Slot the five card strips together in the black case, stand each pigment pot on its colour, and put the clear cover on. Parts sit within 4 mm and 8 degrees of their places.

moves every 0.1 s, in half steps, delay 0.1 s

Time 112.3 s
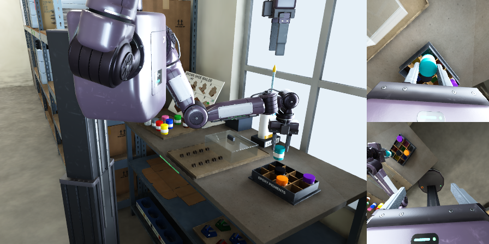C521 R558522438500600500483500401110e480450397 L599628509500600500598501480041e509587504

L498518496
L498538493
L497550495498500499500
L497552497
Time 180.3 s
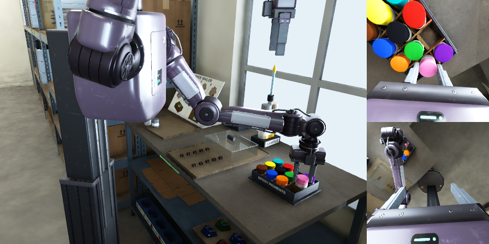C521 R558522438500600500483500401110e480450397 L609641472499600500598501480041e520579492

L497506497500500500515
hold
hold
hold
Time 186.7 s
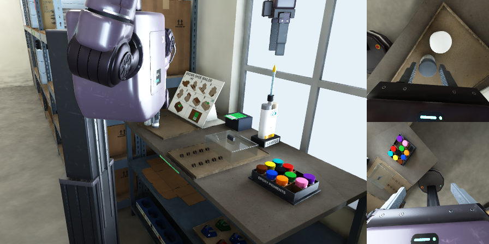C521 R558522438500600500483500401110e480450397 L460642634500600500537500593056e471583544

hold
hold
L498500499
L498500499500500500492
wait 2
L497488497501502498490
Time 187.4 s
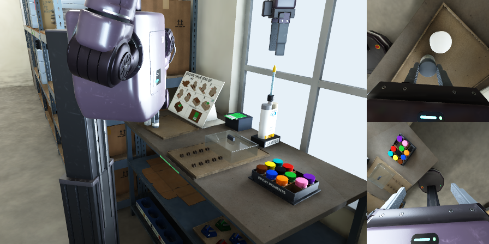C521 R558522438500600500483500401110e480450397 L460642634500600500537500593041e471583544

L499474494501504498500
L507450488500508500500
L516432477500512500500
L531432456500516500500
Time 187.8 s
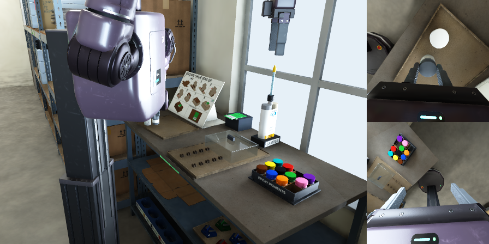C521 R558522438500600500483500401110e480450397 L462635632500600501541499591041e471584543

L547444435500518500500
L558464423498518499500
L561480418498518499500
L564492418498520499500e512524432
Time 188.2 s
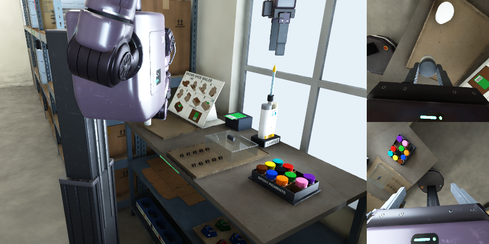C521 R558522438500600500483500401110e480450397 L473624618500600501553499585041e471590532

L565498417498520499500e512520432
L564500415498518499500e505516434
L564500415500518500500e498512436
L564500415500520500500e495508439
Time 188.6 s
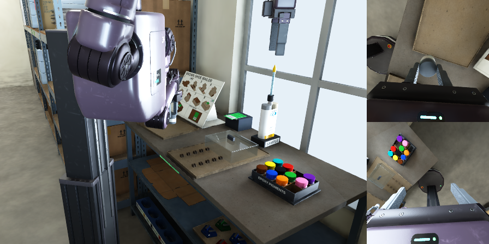C521 R558522438500600500483500401110e480450397 L488624599500600501565499576041e472595516

L563500417498520499500e491504444
L563500417498518499500e489500450
L564500418498518499500e485498455
L564498418500520500500e483496460
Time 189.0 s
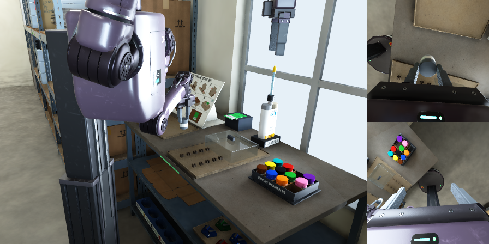C521 R558522438500600500483500401110e480450397 L503624581500600501576499565041e470596503

L563498417500520500500
L563498417498518499500
L563498417498518499500
L564500418500520500500
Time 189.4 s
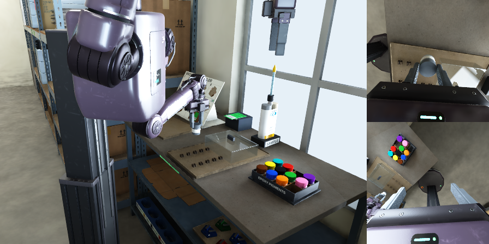C521 R558522438500600500483500401110e480450397 L518624563500600500585500553041e465595495

L563500420500518500500
L563498420498518499500
L564498418498520499500
L564498418500520500500
